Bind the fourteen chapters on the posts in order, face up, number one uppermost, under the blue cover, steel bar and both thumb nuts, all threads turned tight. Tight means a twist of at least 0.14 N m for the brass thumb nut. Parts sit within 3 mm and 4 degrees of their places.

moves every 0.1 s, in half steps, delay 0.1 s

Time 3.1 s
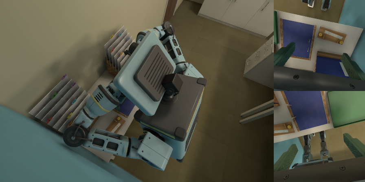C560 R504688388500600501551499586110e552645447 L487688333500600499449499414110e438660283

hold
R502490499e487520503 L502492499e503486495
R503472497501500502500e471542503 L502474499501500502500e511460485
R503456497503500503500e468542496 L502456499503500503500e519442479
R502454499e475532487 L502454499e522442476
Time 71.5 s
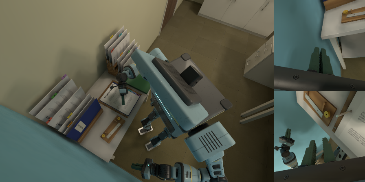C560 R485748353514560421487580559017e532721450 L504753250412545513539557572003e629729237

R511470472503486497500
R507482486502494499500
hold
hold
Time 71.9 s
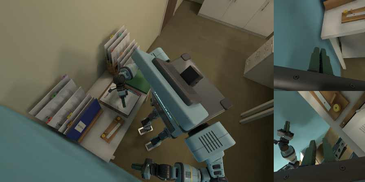C560 R486744349520562424485579560017e525722449 L504753250412545513539557572003e629729237

hold
B500499497
B501498490
B501496480
B502493469
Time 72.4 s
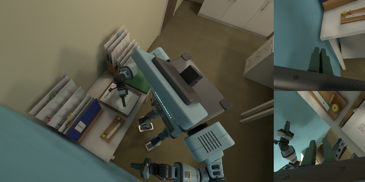C560 R486744352518562423487579560017e528722451 L501753252412545516542557571003e625729235

B502491459
B503489450
B503487442
B503486436
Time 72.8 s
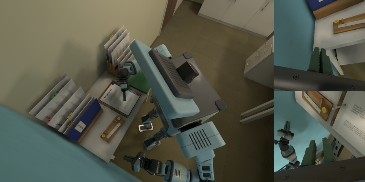C560 R487744368506562421496579561017e543722459 L486753267415545528552557564003e607729232

B503485431
B504484426
B504483423
B504482423
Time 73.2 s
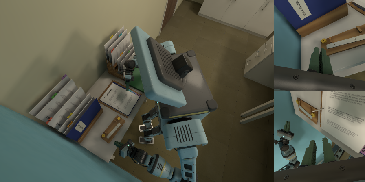C560 R492744391488562422510579561017e568722467 L469753293424545547565557550003e579729231

B504483423
B503483424
B503484427
B503485433
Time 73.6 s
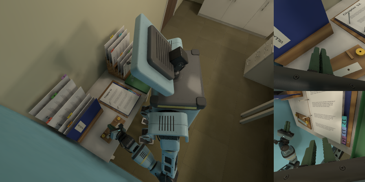C560 R503744413470561427524579557017e594722470 L458753323437545563575557534003e550729238

B503487439
B503488446
B503490454
B502492463
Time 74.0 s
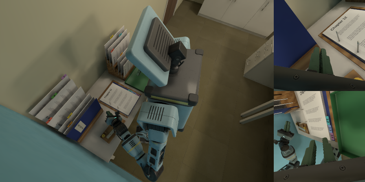C560 R514744427458561433533579552017e613722467 L454753346448545573579557521003e531729246

B501494473
B501497484
hold
L499500498
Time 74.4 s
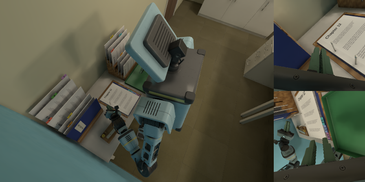C560 R518744431455561435536579550017e620722466 L454753354453545576580557516003e525729250

hold
hold
hold
R496488511503496500500
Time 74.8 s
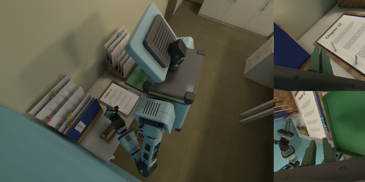C560 R518744431455561435536579550017e619722466 L454753353452545576580557517003e525729249

R490476522505492503500
R483470533512484508500
R480470541519474510500
R477468546523468512500
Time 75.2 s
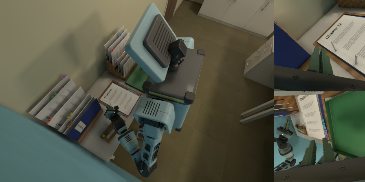C560 R515738438460565436525575561017e613718474 L454753353452545576580557517003e525729250

R476466549526466512500
R478464548528466511500
R478464545529466512500
R480464541529464512500
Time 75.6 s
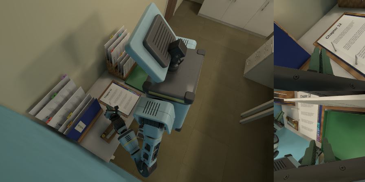C560 R510730448470575442501561579017e601711486 L454753353452545576580557517003e525729250

R480462538529464509500
R480462538529464509500
R481460540528464508500
R481460540529464507500
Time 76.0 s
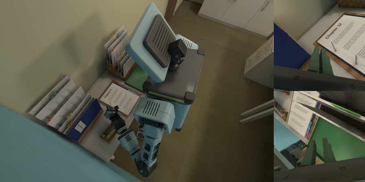C560 R506722457479585452473542587017e588704493 L454753353452545576580557517003e525729250

R481460540529464507500
R483462541528464505500e456454522
R485462544530464504500e466440524
R490462550530464504500e471440522
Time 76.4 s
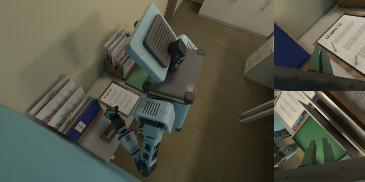C560 R503713467487594468448521583017e578695498 L454753353452545576580557517003e525729250

R493464551528462502500e476444518
R497464555527462501500e480446514
R498462557527464501500e489448512
R504468557527464498500e495450510
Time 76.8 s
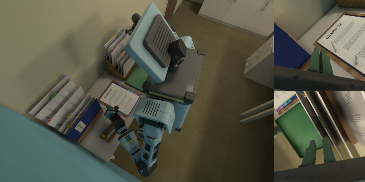C560 R502705479493599486426505568017e574683501 L454753353452545576580557517003e525729250

R507476554524466498500e501456507
R507490544519474497500e510466505
R506508532514482498500e514478504
R504522520510488499500e515486503
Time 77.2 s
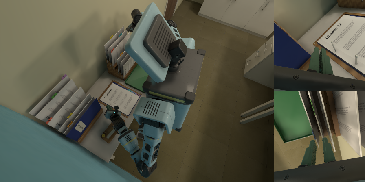C560 R503703489497600500414498551017e576675502 L454753353452545576580557517003e525729250

R502530511504494499500e514496501
R501518504
hold
hold
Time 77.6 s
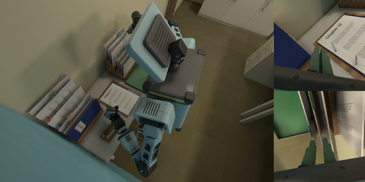C560 R504707490498600501413497549017e577675502 L454753353452545576580557517003e525729250

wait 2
R495514494500500500497
R490528485
R486538478
R484544475500498500500
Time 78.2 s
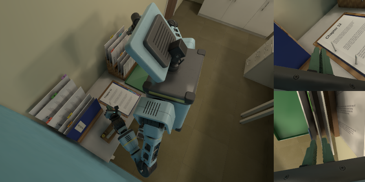C560 R502711488498600501413497549014e576677502 L454753353452545576580557517003e525729249

R486544478
R490542482499500498500
R491542484
R494542484499500498500
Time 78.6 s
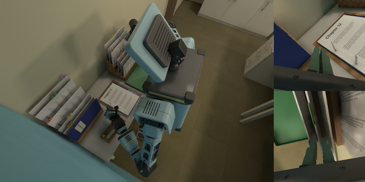C560 R499720483498600501412498548014e573681501 L454753353452545576580557517003e525729250

R495538488
R497530490
R498516494
R499506498
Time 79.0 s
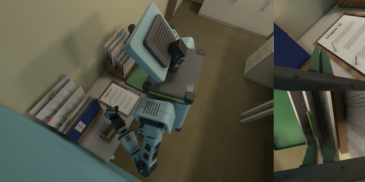C560 R498728481499600501412499548014e573683501 L454753353452545576580557517003e525729250

hold
R500500500500500500486
hold
hold
